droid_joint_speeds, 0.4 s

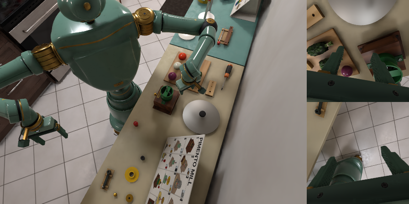R joints 125 80 -105 130 -125 108 23, 391 -350 238, 24 -3 -97, -14 -99 0, 90. L joints 84 63 -76 118 -141 130 8, 400 317 161, -8 12 -99, 2 -99 -12, 55. Torso joints 341. Base. Camera 746 4 940, -41 14 -90, 42 91 -5

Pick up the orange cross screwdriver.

[0.00, 0.00, 0.00, 0.00, 0.00, 0.00, 0.00, 0.18, -0.42, 0.51, 0.30, -0.34, 0.08, -0.36, 0.99, 0.50, 0.000, 0.000, 0.000, 0.000]
